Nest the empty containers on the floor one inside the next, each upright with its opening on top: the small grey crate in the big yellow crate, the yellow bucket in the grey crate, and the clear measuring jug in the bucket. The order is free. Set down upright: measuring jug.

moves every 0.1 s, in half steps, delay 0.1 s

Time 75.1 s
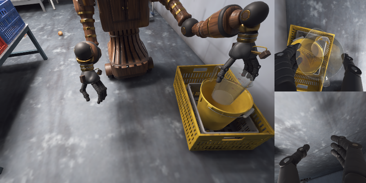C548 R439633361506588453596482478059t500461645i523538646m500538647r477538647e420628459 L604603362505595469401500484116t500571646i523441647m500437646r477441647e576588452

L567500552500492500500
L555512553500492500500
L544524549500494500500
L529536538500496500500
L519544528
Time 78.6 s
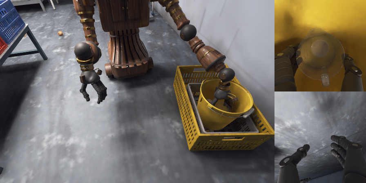C548 R439633361506588453596482478059t500461645i523538646m500538647r477538647e420628459 L622689378508595470403500476116t500572646i523441647m500438646r477441647e576602463

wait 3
L500502502t500490503i500508501m500509502r500507501
Lt500500501i500500501m500500501r500500501
Lt500501500i500498500m500498500r500498500
Lt500502500i500497500m500497500r500497500
Lt500502500i500497500m500497500r500497500
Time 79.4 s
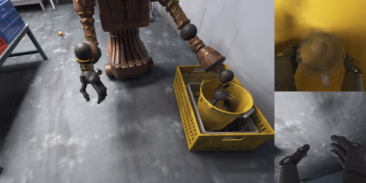C548 R439633361506588453596482478059t500461645i523538646m500538647r477538647e420628459 L622690378508595470403501476122t500575645i523439647m500435647r477439647e575601462

Li500488500m500494501r500488500
Lt500500501i500493501m500494501r500492501
Li500493500m500494500r500493500
Lt500497501i500496500r500497500
Lr500497499
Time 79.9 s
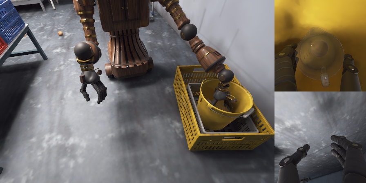C548 R439633361506588453596482478059t500461645i523538646m500538647r477538647e420628459 L622690378508595470403500476126t500578645i523428647m500427647r477428647e576601462

L500490498
L500470498t500498500
L500450500t500500499
L500434502
L500420500
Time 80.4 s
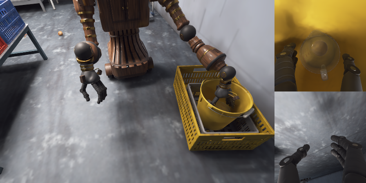C548 R439633361506588453596482478059t500461645i523538646m500538647r477538647e420628459 L622680378508595470403501476126t500574645i523426647m500426647r477426646e576606468

L500406500t500501500
L500398500t500501500
L500394500
L503396505
L511398516
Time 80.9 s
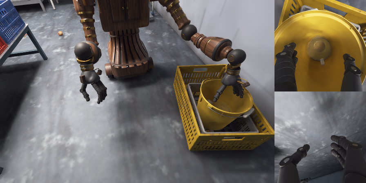C548 R439633361506588453596482478059t500461645i523538646m500538647r477538647e420628459 L623653378508595470403501476126t500576645i523426647m500426647r477426646e581606473

L522408533
L536424554
L544438568
L546446568
L543452563
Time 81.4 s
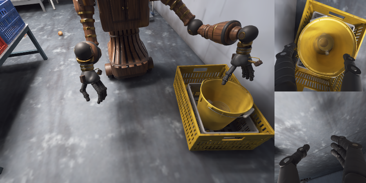C548 R439633361506588453596482478059t500461645i523538646m500538647r477538647e420628459 L632633393508595470403501476126t500576645i523426647m500426647r477426646e595601486

L538456558
L533460551
L530466544
L525472537
L520476532
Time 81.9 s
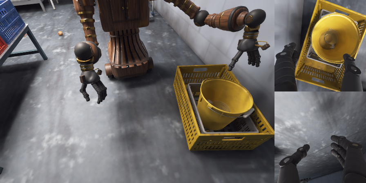C548 R439633361506588453596482478059t500461645i523538646m500538647r477538647e420628459 L641623406508595470403501476126t500576645i523426647m500426647r477426646e606593500

L514482523
L506492511
L502498502
hold
hold
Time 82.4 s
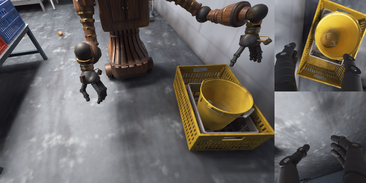C548 R439633361506588453596482478059t500461645i523538646m500538647r477538647e420628459 L643621409508595470403500476126t500576645i523426647m500426647r477426646e608591503

hold
hold
hold
hold
hold
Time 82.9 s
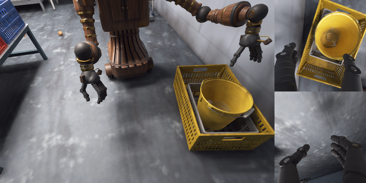C548 R439633361506588453596482478059t500461645i523538646m500538647r477538647e420628459 L643621409508595470403500476126t500576645i523426647m500426647r477426646e608591503

done
